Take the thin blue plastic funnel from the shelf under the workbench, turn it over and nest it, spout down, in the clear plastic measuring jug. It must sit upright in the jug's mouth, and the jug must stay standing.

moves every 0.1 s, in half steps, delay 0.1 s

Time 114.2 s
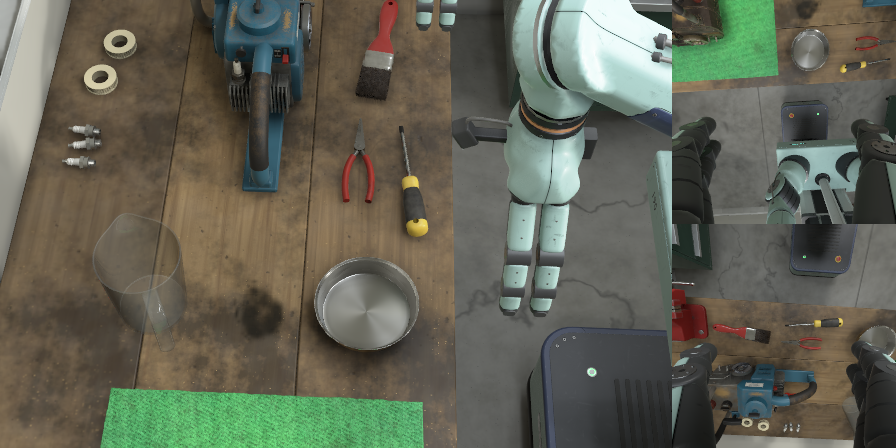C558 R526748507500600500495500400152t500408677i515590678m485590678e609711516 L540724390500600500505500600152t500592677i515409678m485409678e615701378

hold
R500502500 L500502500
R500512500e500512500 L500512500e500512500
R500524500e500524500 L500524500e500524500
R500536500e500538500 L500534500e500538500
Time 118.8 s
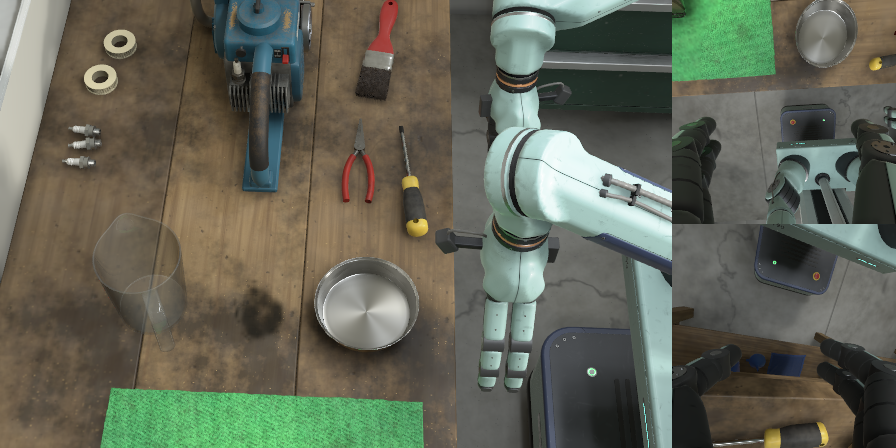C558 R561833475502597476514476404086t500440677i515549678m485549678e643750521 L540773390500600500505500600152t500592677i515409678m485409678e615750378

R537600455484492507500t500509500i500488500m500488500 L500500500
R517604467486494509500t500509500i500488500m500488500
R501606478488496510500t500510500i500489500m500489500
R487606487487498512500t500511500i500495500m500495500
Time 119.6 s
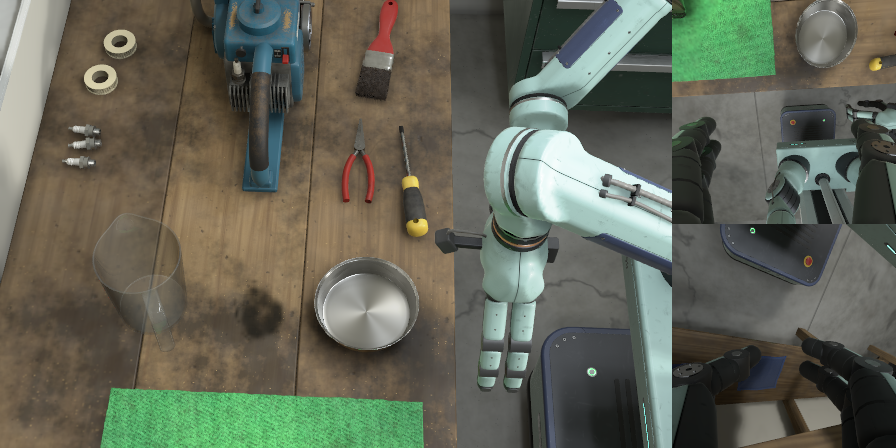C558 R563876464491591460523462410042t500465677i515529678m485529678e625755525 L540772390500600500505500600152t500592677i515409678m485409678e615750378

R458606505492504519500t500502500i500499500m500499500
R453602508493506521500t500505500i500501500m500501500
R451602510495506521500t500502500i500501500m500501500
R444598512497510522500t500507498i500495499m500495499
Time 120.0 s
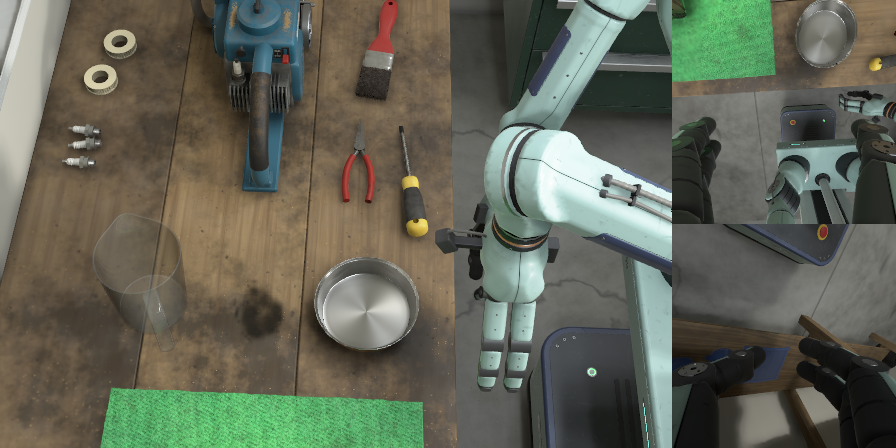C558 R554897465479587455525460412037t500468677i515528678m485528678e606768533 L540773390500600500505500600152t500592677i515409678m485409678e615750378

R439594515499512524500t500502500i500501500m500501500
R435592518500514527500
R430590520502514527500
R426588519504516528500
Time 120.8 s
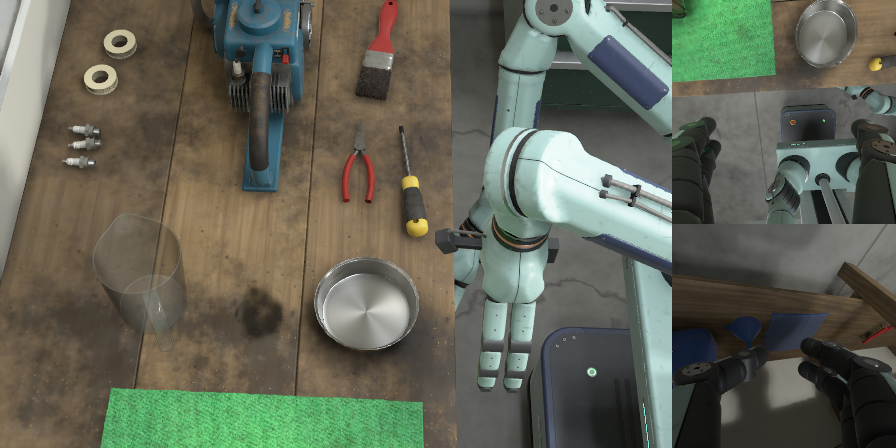C558 R526934472442573464519469407036t500470676i515529678m485529678e577810543 L540772390500600500505500600152t500592677i515409678m485409678e615749378

R426582519507516532500
R431580516507514532500
R434578512509512533500e478642499
R439576507511510535500
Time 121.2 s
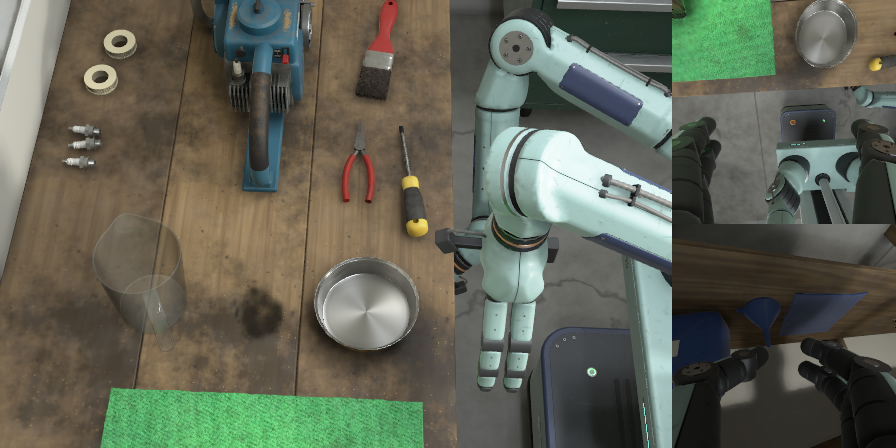C558 R511949476425560473516476404036t500470676i515529678m485529678e570837543 L540773390500600500505500600152t500592677i515409678m485409678e615750378

R442572502515508536500
R447566497518504539500
R454562494518502539500
R464554494516502532500
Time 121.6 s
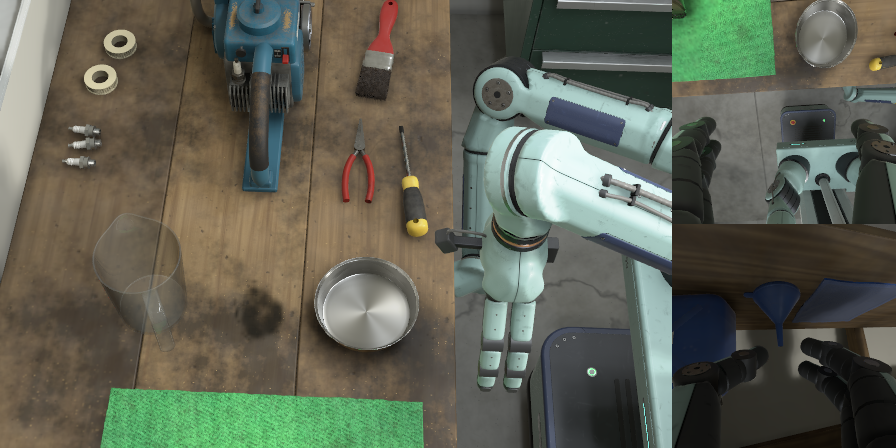C558 R499963476411542482516490402036t500470676i515529678m485529678e568863538 L540773389500600500505500600152t500592677i515409678m485409678e615750378

R473540494513500523500
R484522497509500514500
hold
hold
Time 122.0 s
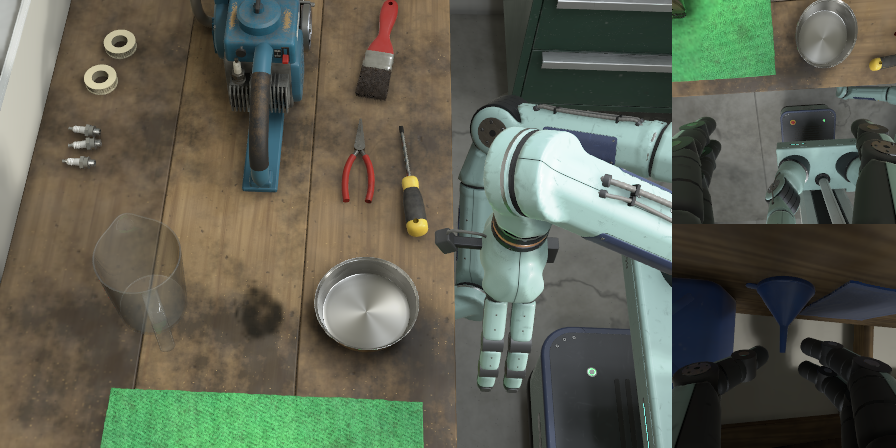C558 R495969475406529485516500401036t500470676i515529678m485529678e569874534 L540773390500600500505500600152t500592677i515409678m485409678e615750378

hold
hold
R484504497499500504500t500503500i500497500m500497500
R466508495498500508500i500499500m500499500
R451514491498500510500t500508498i500494499m500494499
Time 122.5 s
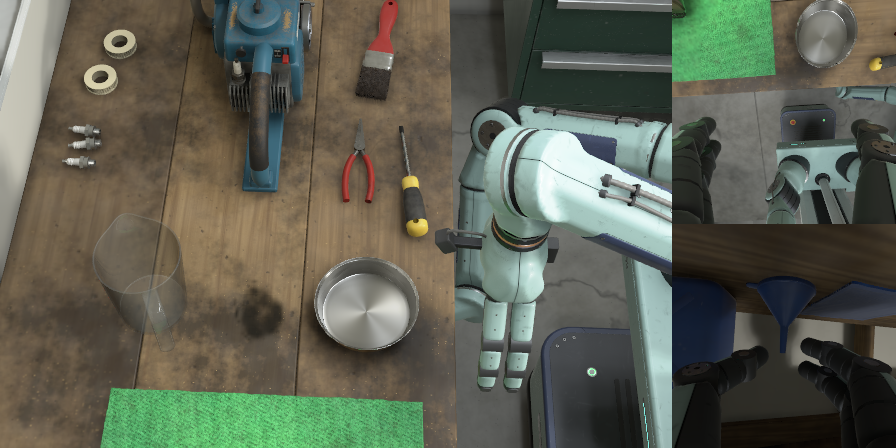C558 R493970475405528485516500401034t500471676i515528678m485528678e569876532 L540773390500600500505500600152t500592677i515409678m485409678e615750378

R442516491497500512500t500501500i500498500m500499500
R441518491497500514500t500504499i500497499m500497499
R442516491497500514500t500497501i500501501m500501501
R448514493497500512500
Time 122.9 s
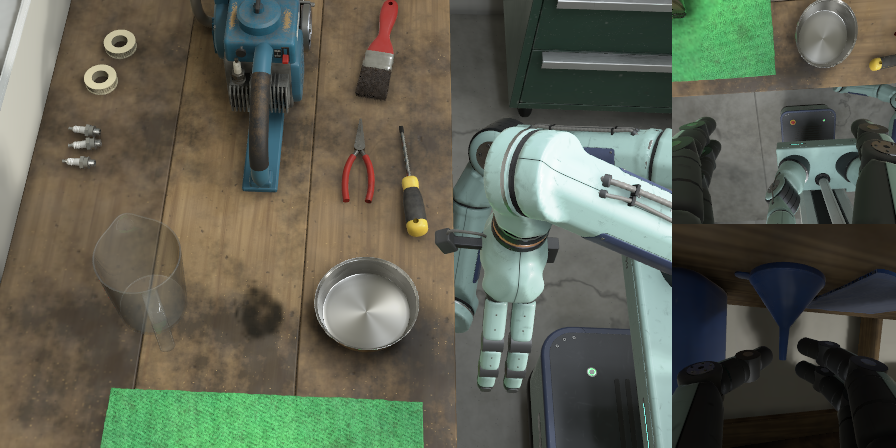C558 R481973473403519484516500401027t500476676i515524677m485525677e568884524 L540773390500600500505500600152t500592677i515409678m485409678e615750378

R455512492500500510500m500501501
R462510494500500508500
R470508496499500506500
R482504496
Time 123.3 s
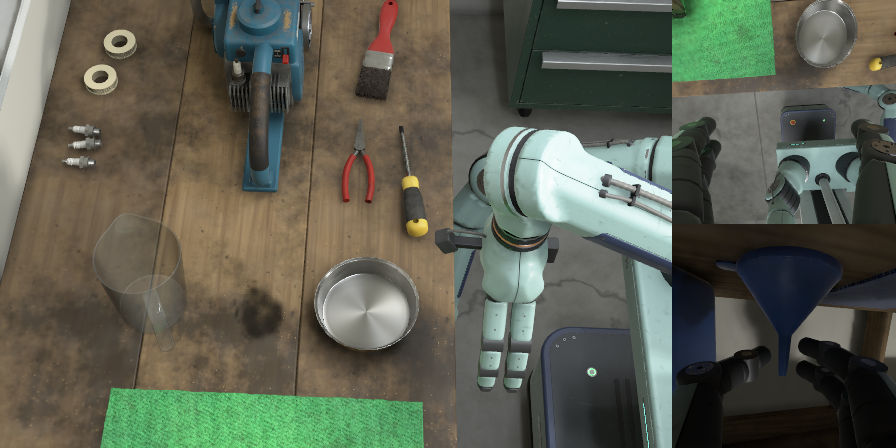C558 R472975472402512484516500401030t500473676i515526678m485526678e569891516 L540773390500600500505500600152t500592677i515409678m485409678e615750378

hold
R500500500500500500500
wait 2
Rt500503500i500496500m500496500
Rt500505500i500495500m500495500
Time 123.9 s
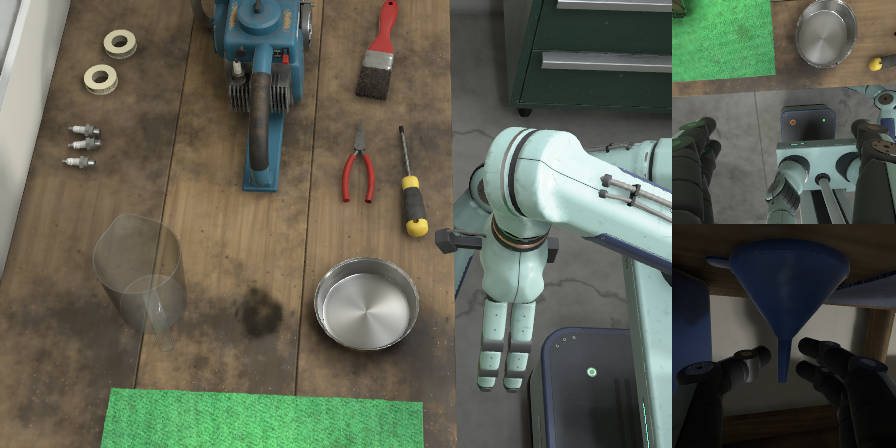C558 R470975472402511484516500401030t500473676i515525678m485525678e569891515 L540773390500600500505500600152t500592677i515409678m485409678e615750378

Ri500495500m500495500
Rt500505500i500494500m500495500
Rt500504500i500495500m500495500
Rt500504500i500494500m500495500
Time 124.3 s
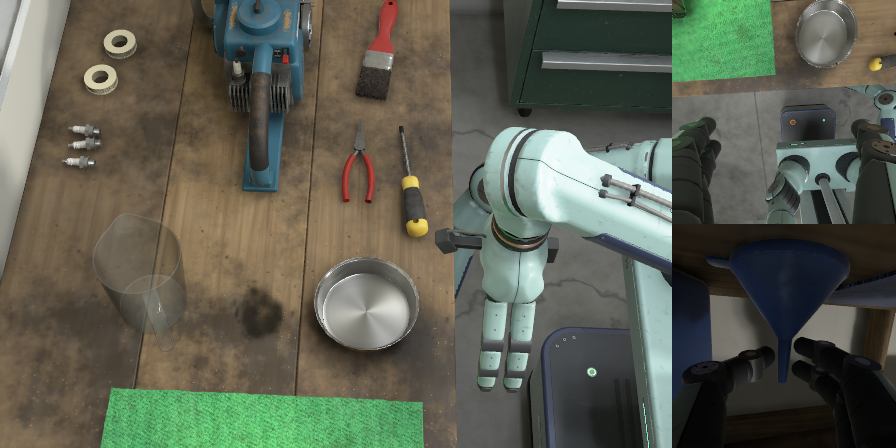C558 R470975472402511484516500401017t500479676i515519678m485519678e569891515 L540773390500600500505500600152t500592677i515409678m485409678e615750378

Rt500504500i500494500m500495500
Rt500499500i500499500m500495500
Rt500501500i500498499m500499500
Rt500504498i500496498m500498499
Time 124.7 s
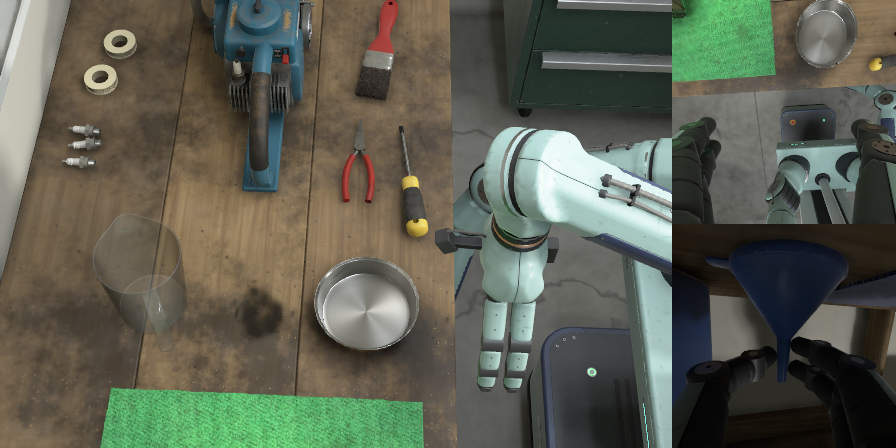C558 R470975472402511484516500401015t500479677i515517679m485516679e569891515 L540773390500600500505500600152t500592677i515409678m485409678e615750378

Rt500508497i500494498m500497498
Rm500496498
hold
hold
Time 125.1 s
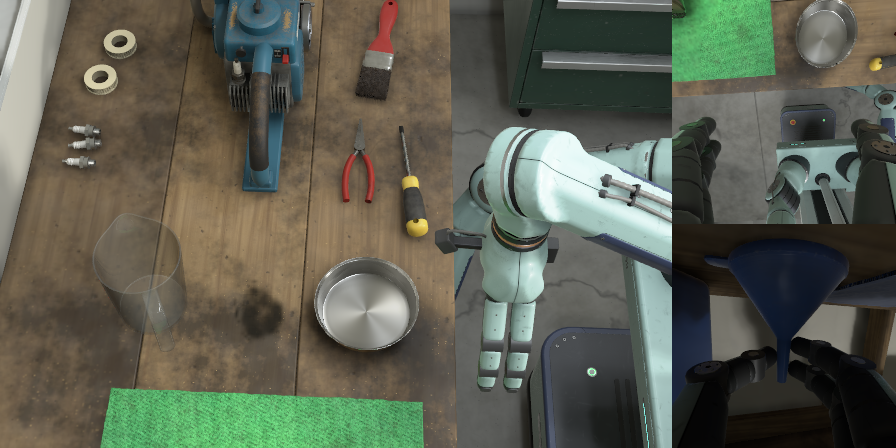C558 R470975472402511484516500401013t500481676i515516678m485516678e569891515 L540773390500600500505500600152t500592677i515409678m485409678e615750378

R500482500e499490514
R504462501
R518440504502500500500
R532432505
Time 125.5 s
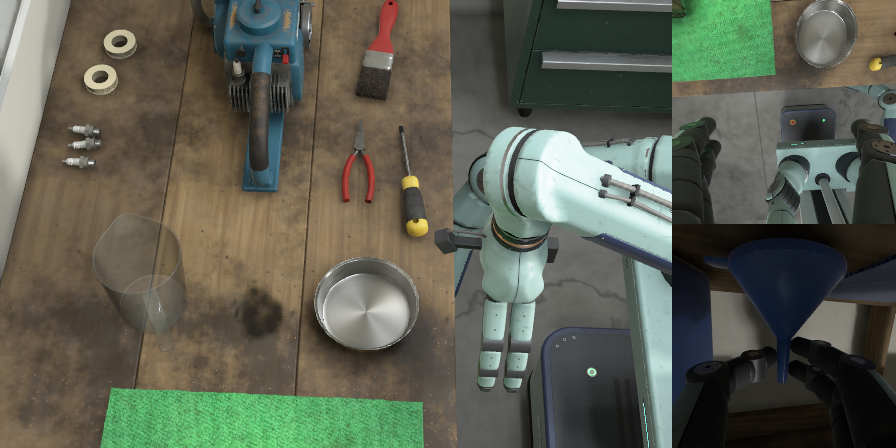C558 R472969472402511484516500401013t500481676i515516678m485516678e568885521 L540773390500600500505500600152t500592677i515409678m485409678e615749378

R525450506
R512478503
R502498498500500502500
hold
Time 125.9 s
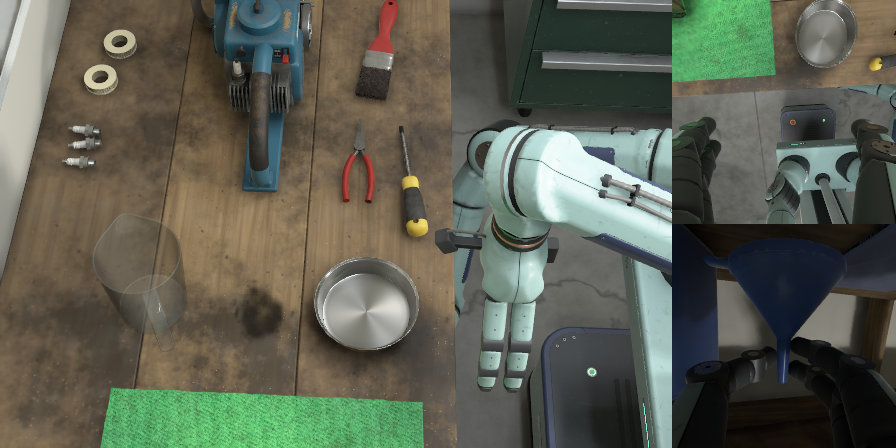C558 R475962472402511484516500401013t500481676i515516678m485516678e567880525 L540773390500600500505500600152t500592677i515409678m485409678e615749378

hold
R513492499489496494500 L503506507498516502500t500496500i500504500m500504500
R528486494476490487500 L507512514494534501500t500493500i500507500m500507500
R542476493464486478500 L513518523489552502500t500490500i500510500m500510500
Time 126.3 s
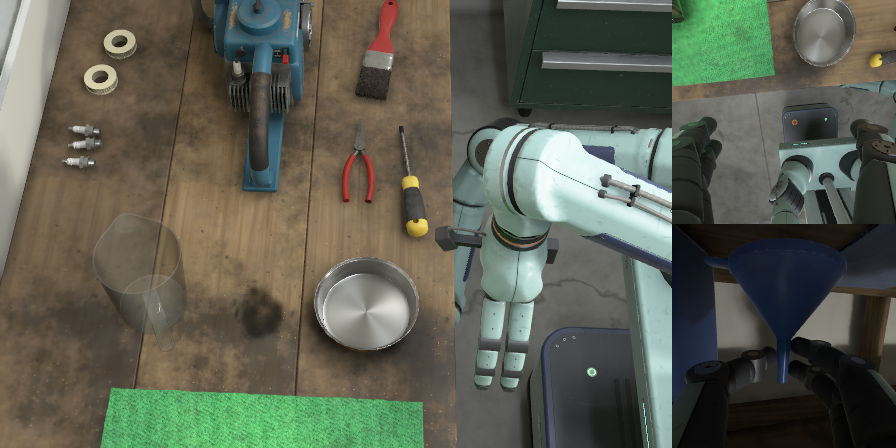C558 R478961472403513480519492402013t500481676i515516678m485516678e568877529 L541774391499600498516502599152t500588677i515414678m485414678e617749377

R552474489455482472500 L514524528487564501500t500490500i500510500m500510500
R558468488450478468500 L516524530487570503500t500495502i500504501m500504501
R559470490450478468500 L516524528487572503500t500503500i500499500m500499500
R559470490450478468500 L516524530487572503500t500502499i500501499m500501499
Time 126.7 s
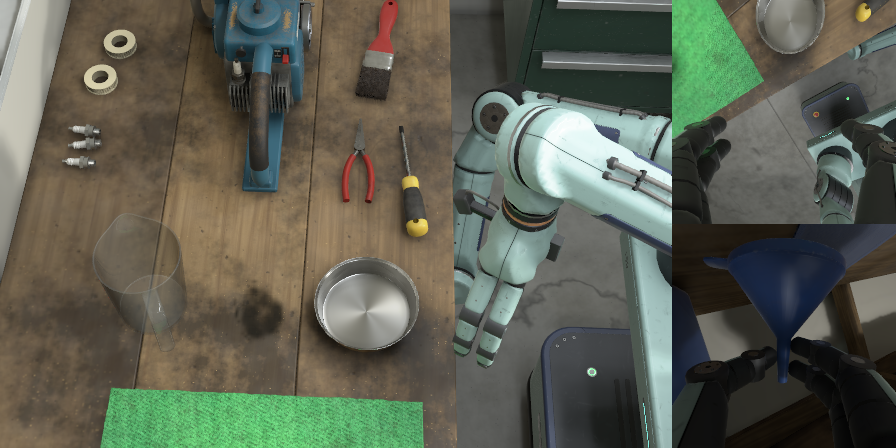C558 R490955469411524462525456414013t500481676i515516678m485516678e570865541 L544779396495599490560511579138t500581678i515421679m485421679e623747375

R560470489448478468500 L514524530487572503500t500499498i500503499m500503499
R562466489448478466500e535464557 L514522532485570503500t500495499
R566464490451478463500e537462555 L513520534485570505500t500490502i500506502m500506502
R574458490453478461500e534458548 L513516536482570508500t500499500i500500501m500500501
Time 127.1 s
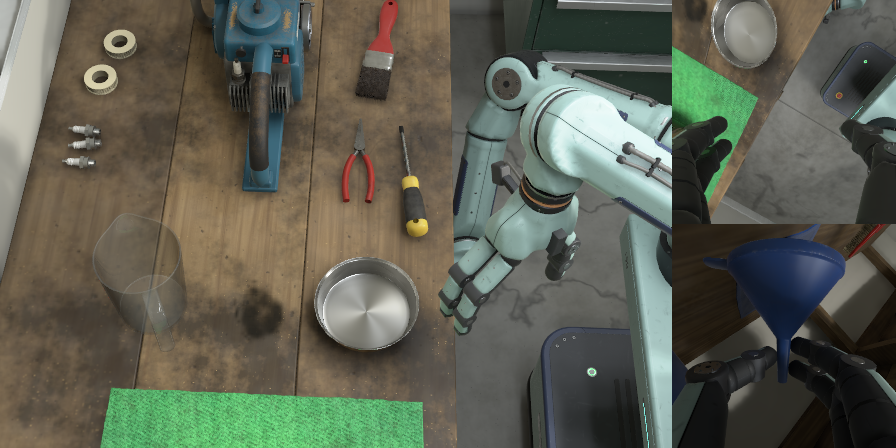C558 R503949466424526441521423439013t500481676i515516678m485516678e577856552 L546784403486598484591519537131t500578677i515424678m485424678e628746371

R580452489456480458500 L511514535481570510500t500501500i500499500m500499500
R587446488459482454500 L510510537481566510500t500503499
R588440489463482453500 L508508537481564512500
R590438491467482454500 L508508537481562514500
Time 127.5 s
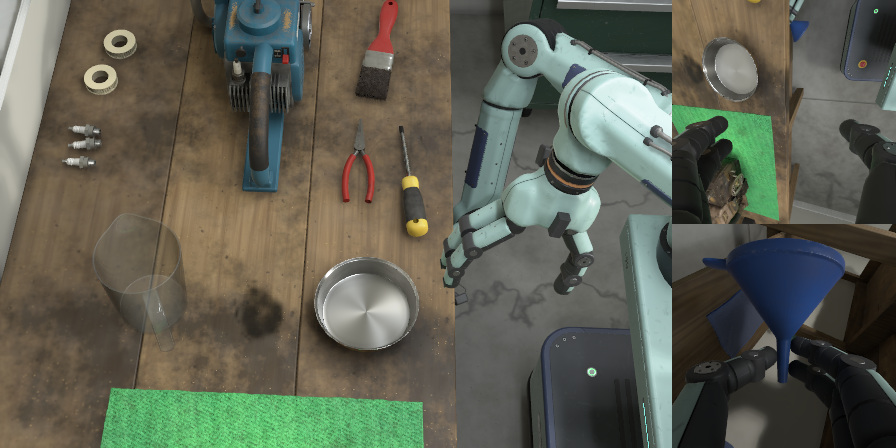C558 R521938464440528425499406465013t500481676i515516678m485516678e583844560 L548786410470593481595528488132t500578677i515424678m485423678e633746367

R588438493471482453500e528430521 L508510537481560514500
R588438493473482453500e527426516 L508512537481558512500
R588438493473482453500 L510516539479558512500
R586438492474482451500 L512520539481560512500
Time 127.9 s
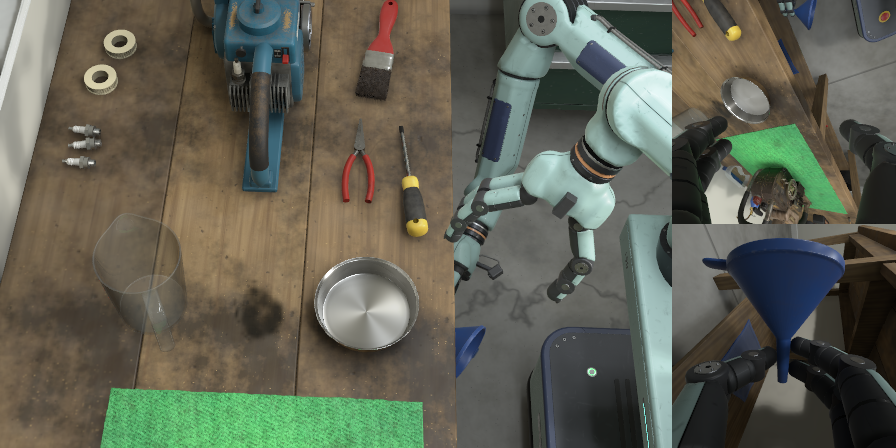C558 R539925462459529414471406482013t500481676i515516678m485516678e589829564 L549789418454587484577531445132t500578677i515423678m485423678e637745362

R584436490474482451500e490418469 L514524540481560512500
R582434489476484452500e483418455 L516526540481558512500
R574430490474484449500e487428458 L517528543479560512500
R565428492473484447500e498446473 L517530545477564511500
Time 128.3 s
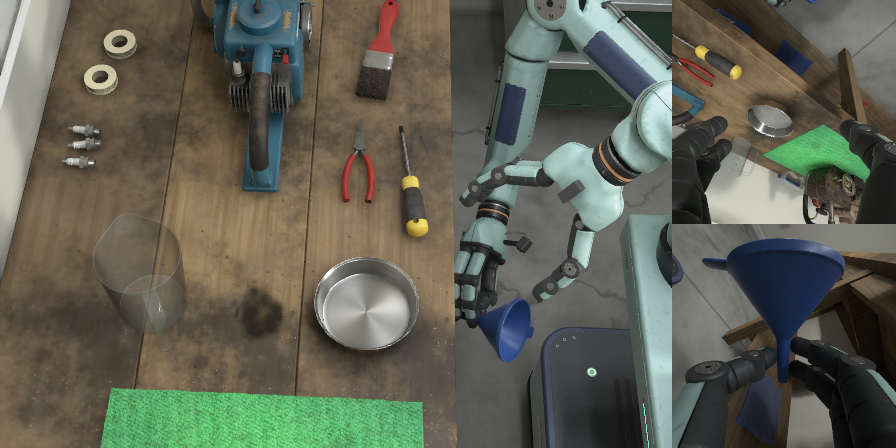C558 R556912460478525406441419493013t500481676i515516678m485516678e588813557 L552794427441581494544526414132t500578677i515423678m485423678e640746357

R547424492471486445500e492452470 L518532547477566511500
R529422490471490445500e494460472 L517534545479566512500
R512430490474492451500 L516530540481558510500
R506444493478492462500 L513524534486546509500
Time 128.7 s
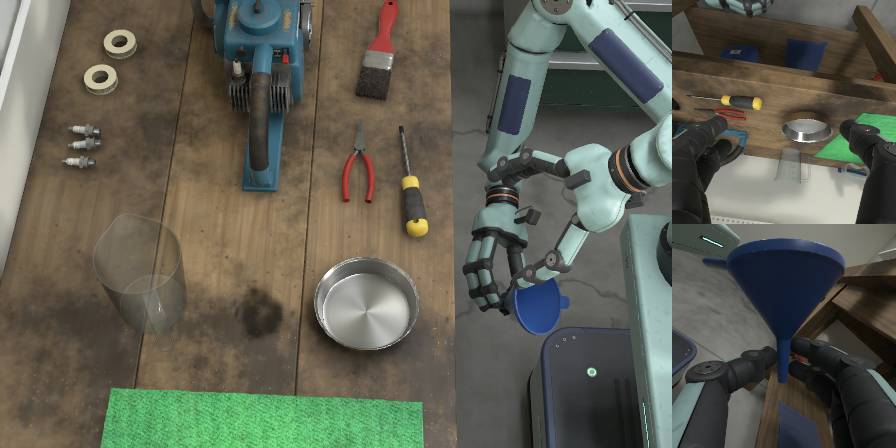C558 R564896459491513401416446501013t500481676i515516678m485516678e588804553 L555800437436576510499512401132t500578677i515423678m485423678e642747352

R501466496486494479500 L508514520491526504500
R500486498494498490500 L501506506498510502500
hold
hold
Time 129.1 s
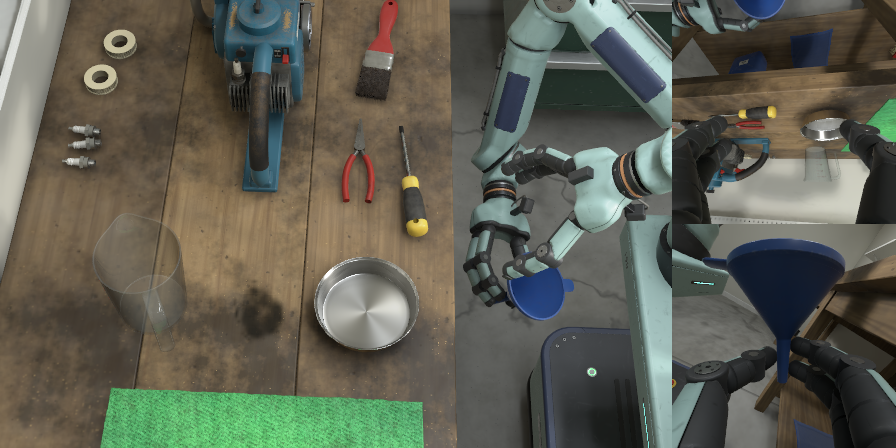C558 R564892458495507400410455502013t500481676i515516678m485516678e588804553 L556802440435575515487508401132t500578677i515423678m485423678e642747351

hold
L500496498
R500492500e498492500 L500490498e500492500
R500482500e498482500 L500482500e500482502
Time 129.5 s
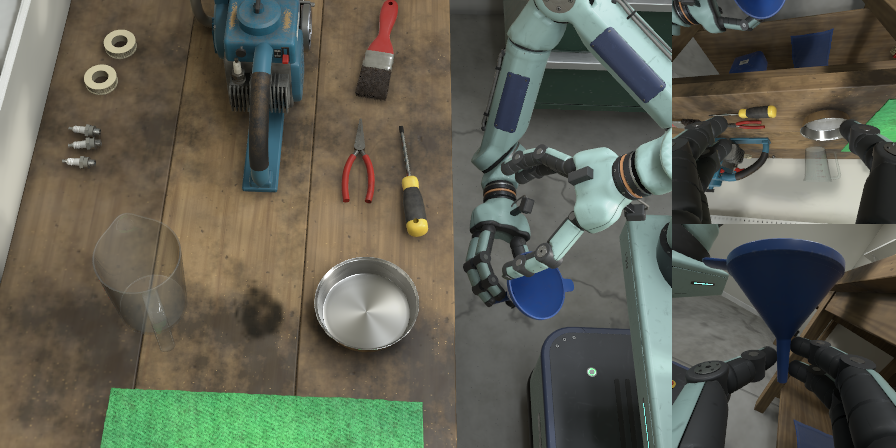C558 R564891458495507400411455502013t500481676i515516678m485516678e588803553 L556801440435575515487508401132t500578677i515423678m485423678e642747351

R500472500e498472500 L500472500e500470502
R500464500e500464500 L502464500e500462502
R500454500e502454500 L500454500e500456500
R500446500e504448499 L500448500e500454502
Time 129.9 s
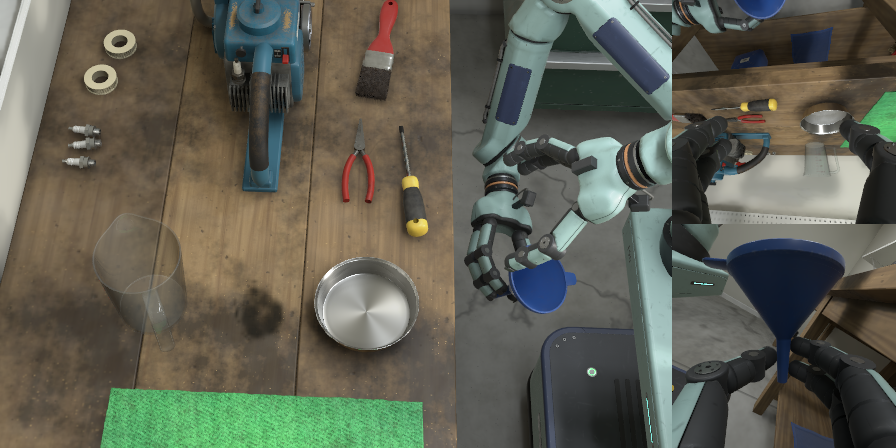C558 R564884458495507400411455502013t500481676i515516678m485516678e588796553 L556794440435575515487508401132t500578677i515423678m485423678e642740351

R500446500e504446499 L500446500e500454502
R500448498e502450498 L500448500e500456500
R500456498e500458500 L500456500e500456500
R500460500e498460500 L500460500e500456500
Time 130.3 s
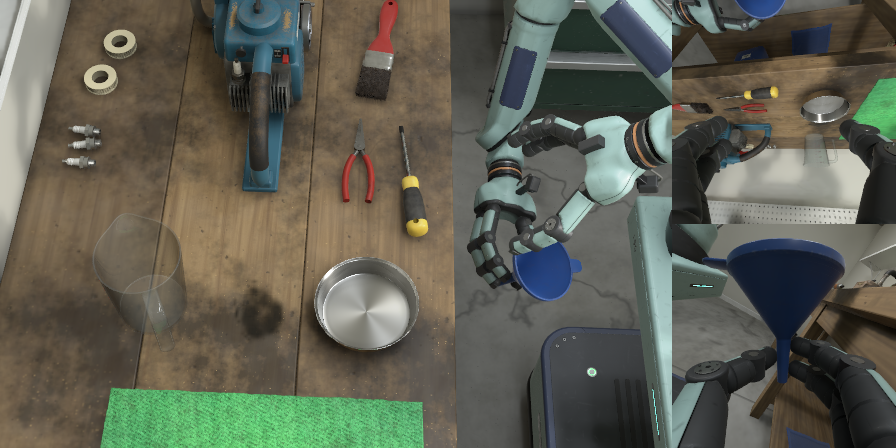C558 R564873458495507400411455502013t500481676i515516678m485516678e589785552 L556783440435575515487508401132t500578677i515423678m485423678e642730351

R500458500e498458500 L502458500e500456500
R500454500e500456500 L500454500e500456500
R500456500e500456500 L500456498e500456500
R500456500e500456500 L500456500e500456500
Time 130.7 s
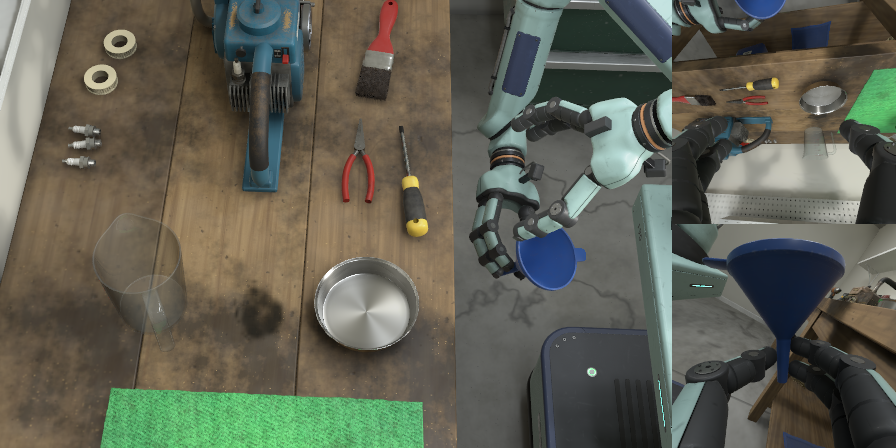C558 R564864458495507400411455502013t500481676i515516678m485516678e589776552 L556774440435575515487508401132t500578677i515423678m485423678e642721351

R500458500e500458500 L500458500e500456502
R500456500e500458500 L500456500e500456502
R500456500e500456500 L500456500e500456500
R500458500e500458500 L500456500e500456500
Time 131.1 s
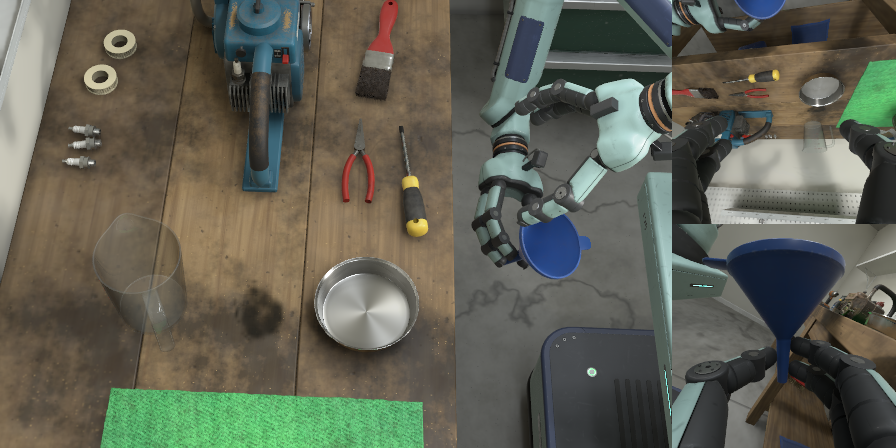C558 R564855458495507400411455502013t500481676i515516678m485516678e589767552 L556765440435575515487508401132t500578677i515423678m485423678e642712351

R500458500e500458500 L500458500e500456500
R500458500e500458500 L500458500e500456500
R500454500e502454500 L500454500e500456500
R500456500e500456500 L500456500e500456500
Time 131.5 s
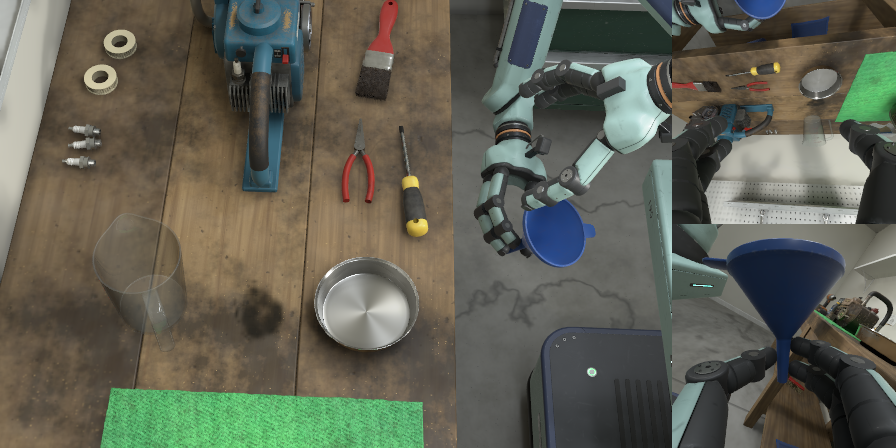C558 R564846458495507400411455502013t500481676i515516678m485516678e589758552 L556756440435575515487508401132t500578677i515423678m485423678e642703351

R500458500e500458500 L500458500e500456500
R500458500e500458500 L500458500e500456500
R500456500e500456500 L500456500e500456500
R502456500e500456500 L500456498e500456500
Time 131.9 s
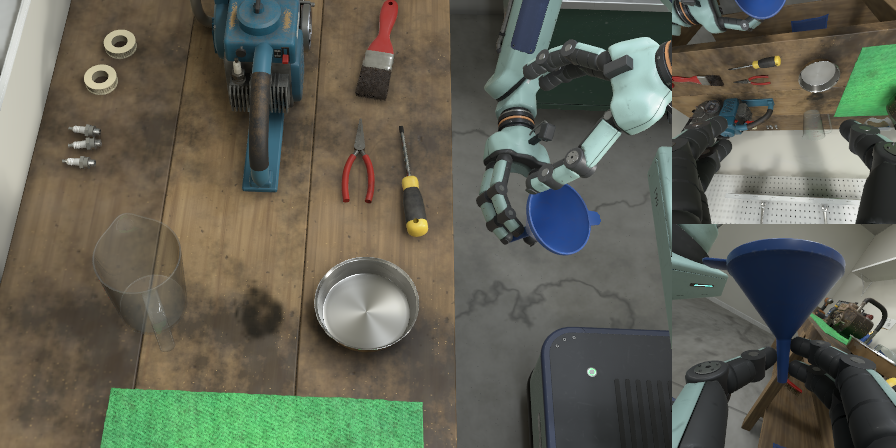C558 R564837458495507400411455502013t500481676i515516678m485516678e589749552 L556747440435575515487508401132t500578677i515423678m485423678e642694351

R500462500e498462502 L500462498e500456500
R500472500e493472503 L500472500e500460500
R500482500e496482501 L500484502e500474502
L500492500e500490502
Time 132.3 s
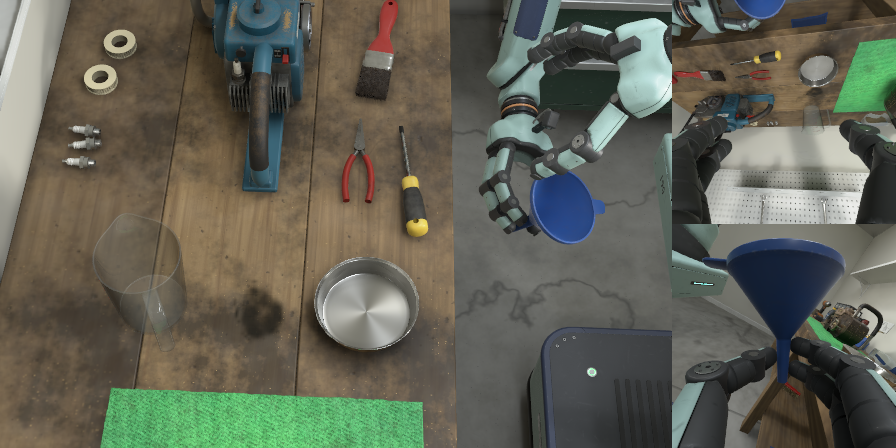C558 R564831458495507400411455502013t500481676i515516678m485516678e588743553 L556741440435575515487508401132t500578677i515423678m485423678e642686351

hold
hold
hold
R486478499496502489500
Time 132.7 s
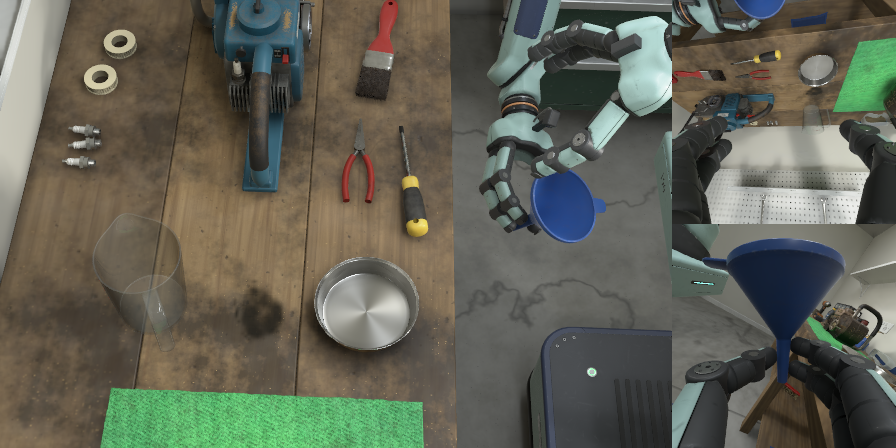C558 R564831458495507400411455502013t500481676i515516678m485516678e588743553 L556741440435575515487508401132t500578677i515423678m485423678e642686351

R467456499491504477500 L500504502500500502500
R449434499485506464500 L491522514498502508500
R437422498481506457500 L481544529499502516500
R428420503479504456500 L474572543500504520500
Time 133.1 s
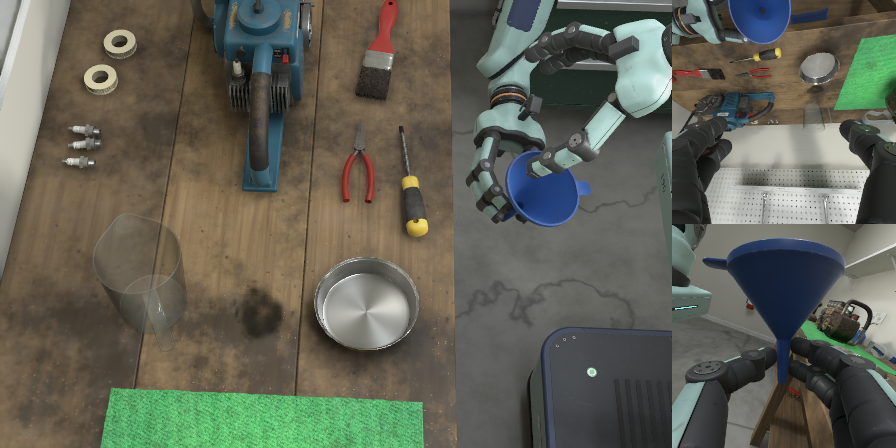C558 R555819458492500400403477508013t500481676i515516678m485516678e590738552 L554745443431571514486506401132t500578677i515423678m485423678e642685354

R421428503480502461500 L471592549504506521500e482490555
R425444504482500469500 L469604548507508516500
R436460504484500478500 L470606545508510510500
R460478504488500487500 L466594534
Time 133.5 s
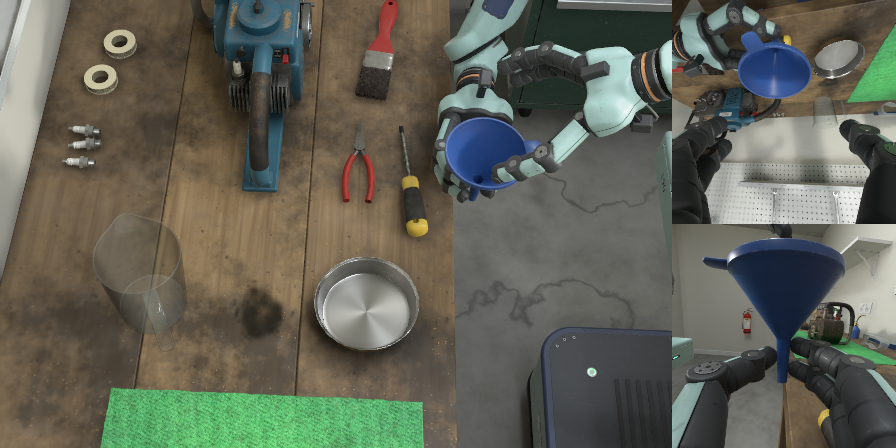C558 R540806459491490401400501509013t500481676i515516678m485516678e589739551 L547765453424563520481508402132t500578677i515423678m485423678e637683368

L460576522503504503500
L460556514502502500500
L467540509
L480522506
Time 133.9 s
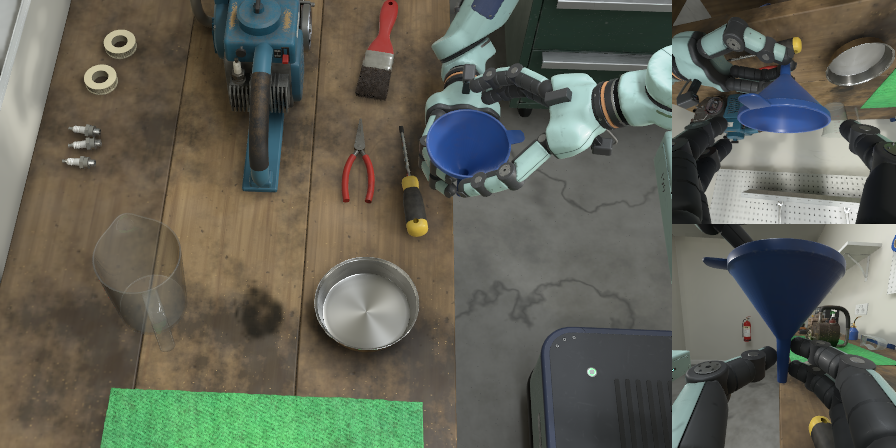C558 R538805459491488401400503509013t500481676i515516678m485516678e588740551 L540778456424562521479508403132t500578677i515423678m485423678e631684380

hold
hold
hold
hold
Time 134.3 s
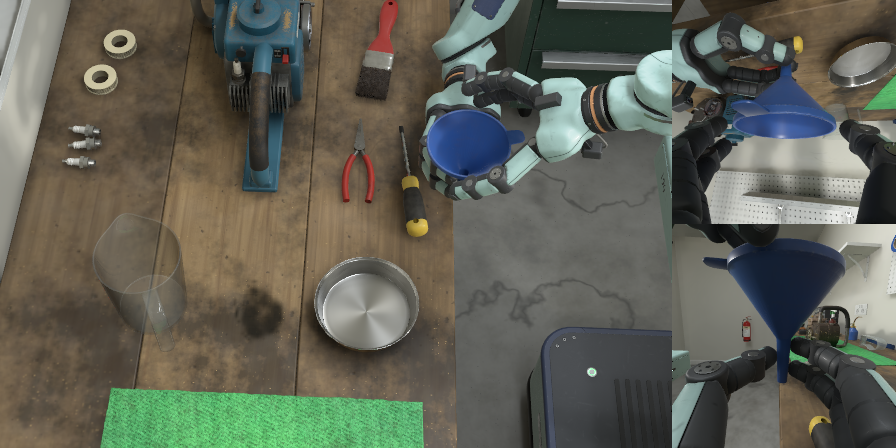C558 R538805459491488401400503509013t500481676i515516678m485516678e588740551 L539779457424562522479509403132t500578677i515423678m485423678e630684381

L496498501t500497500i500501500m500501500
L494496501500502500500t500493500i500504500m500504500
L494496499t500490500i500508500m500508500
Lt500490500i500510500m500510500
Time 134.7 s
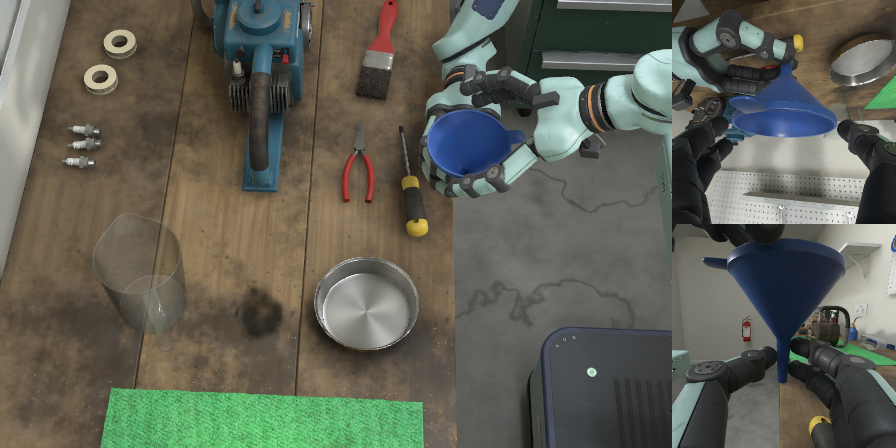C558 R538805459491488401400503509013t500481676i515516678m485516678e588740551 L538778457425562522478509403123t500572677i515427678m485427678e630684380

Lt500493500i500511500m500511500
Lt500495500i500511500m500511500
Lt500498500i500500499m500505500
Lt500508500i500499500m500505500
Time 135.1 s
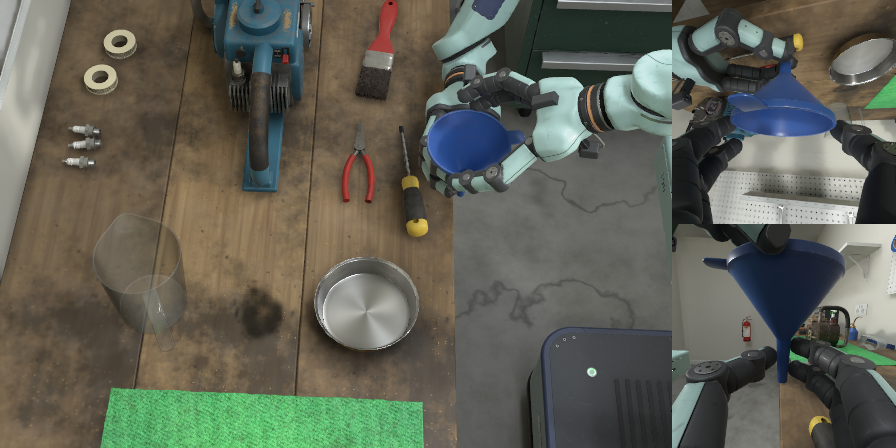C558 R538805459491488401400503509013t500481676i515516678m485516678e588740551 L538778457425562522478509403107t500567677i515435678m485439678e630684380

Lt500502500i500503500m500501500
Lt500497501i500507501m500504500
Li500508500
Lt500494500m500504500
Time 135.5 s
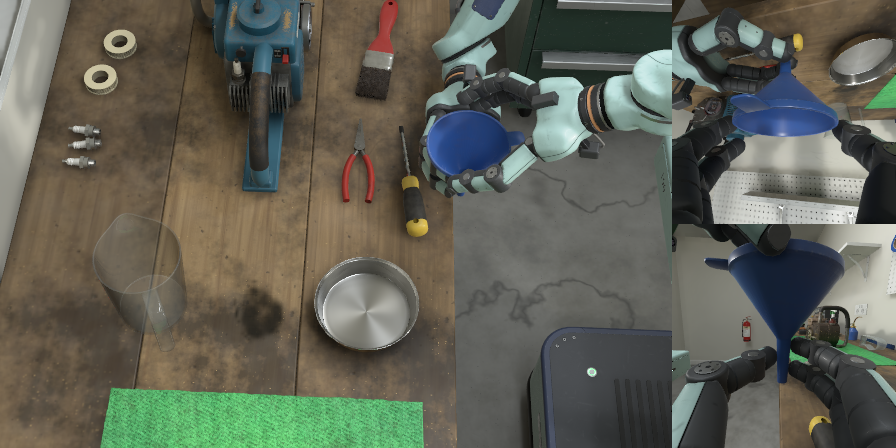C558 R538805459491488401400503509013t500481676i515516679m485516678e588740551 L538778457425562522478509403106t500568677i515437678m485442678e630684380

Li500507500
Rt500503499i500497499m500498499 Lm500502500
R500500498500502500500t500501500i500500501m500499500
Rt500499500i500501500m500501500
R500500500500502500500
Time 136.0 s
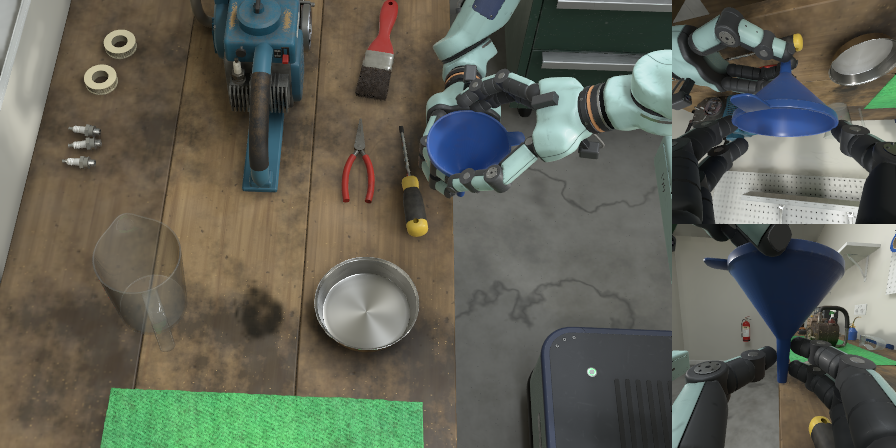C558 R538805459490488401401503510014t500480677i515517679m485516678e589740551 L538778457425562522478509403105t500568676i515437678m485444678e630684380

R500500500500504500500t500499500i500501500m500501500
Rt500499500i500502500m500502500
Rt500495500i500505500m500505500
R500500500500502500500t500491500i500509499m500509500
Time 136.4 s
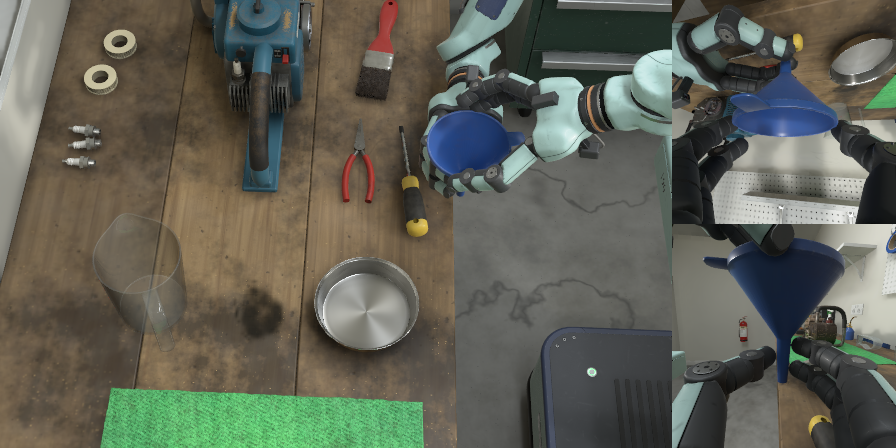C558 R538805459488488401401503512018t500478677i515519679m485519678e589740552 L538778457425562522478509403104t500568676i515437678m485444678e630684380

R503500507500504500500t500489500i500512499m500512500
R504498521t500489500i500512500m500512500
R504498538t500494500i500508500 L489492495
R503500550 L466480486
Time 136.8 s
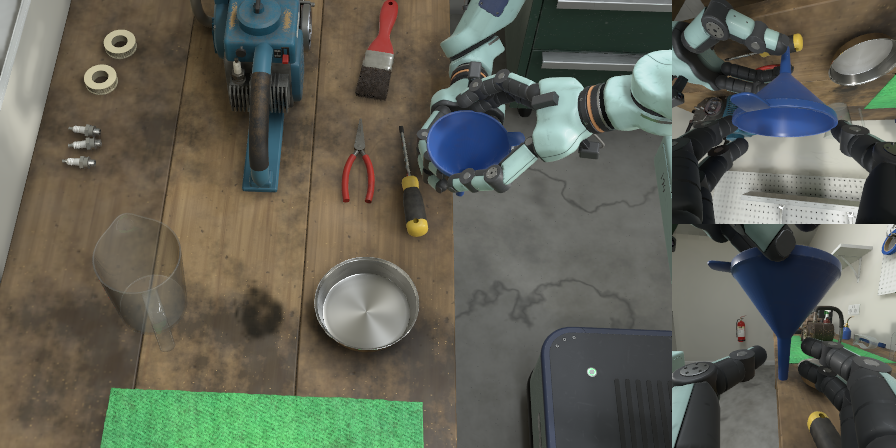C558 R538805463486488402401503513043t500466677i515532678m485531678e591739553 L537778456425562522478509403104t500567676i515437678m485444678e630684380

R504500556 L436466474
R505500561 L410456462
R506500557 L395458457500498500500
R504502546 L387466453
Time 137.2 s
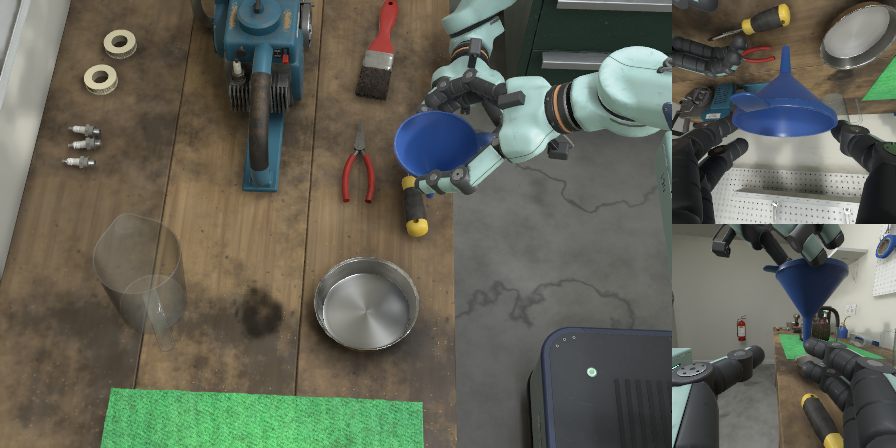C558 R539805475486488402401503514045t500465677i515533678m485533678e596739557 L520770449425562522479509403104t500567676i515437678m485444678e626685377

R504500529 L385474454
R501500515 L386478452
L389482453
L397484457
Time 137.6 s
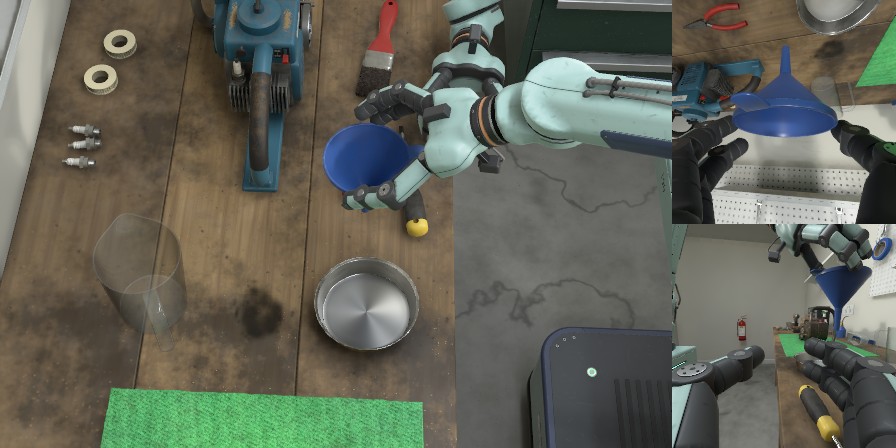C558 R540805479486488402401503513045t500465677i515533678m485533678e597739559 L497766440425562521479508403104t500567676i515437678m485444678e615688376

L402488460
L406488461500500502500
L408488461
L406490461
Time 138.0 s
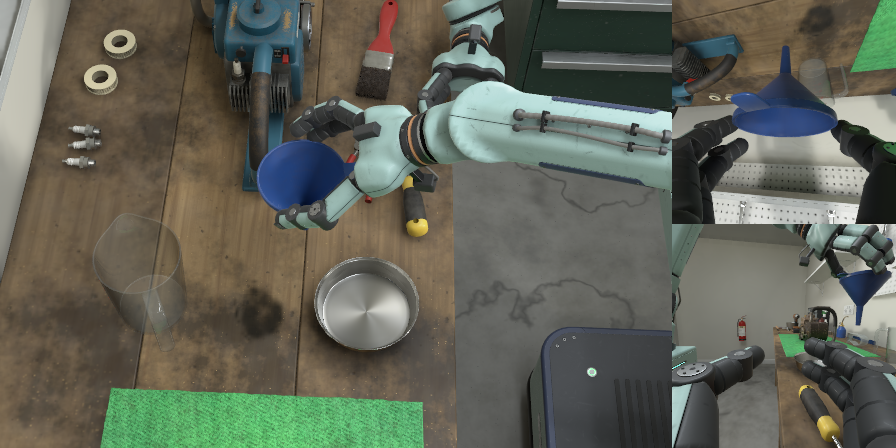C558 R540805479486488402401503513045t500465677i515533678m485533678e597739559 L477763432425562521479508403104t500567676i515437678m485444678e603694374

L406490461500500502500
L404490461
L408490463
L414490465
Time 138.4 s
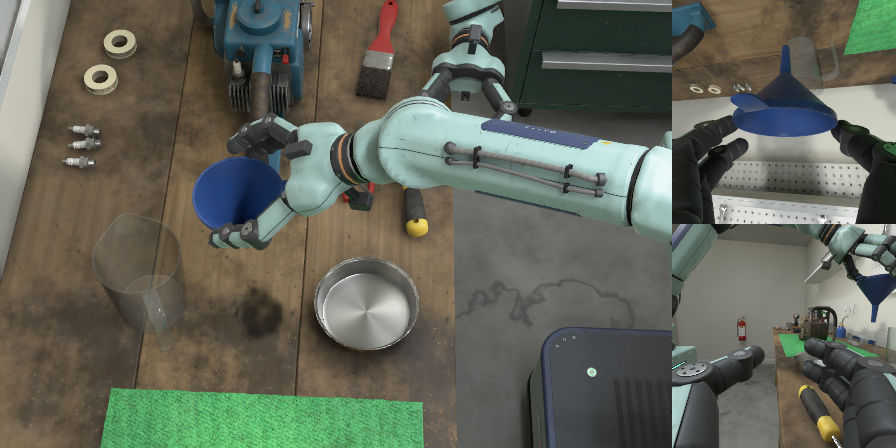C558 R540805479486488402401503513045t500465677i515533678m485533678e597739559 L457762423425562521479508402104t500567676i515437678m485444678e589703371

L425492469500500502500
L442494475
L463496484
L483496492
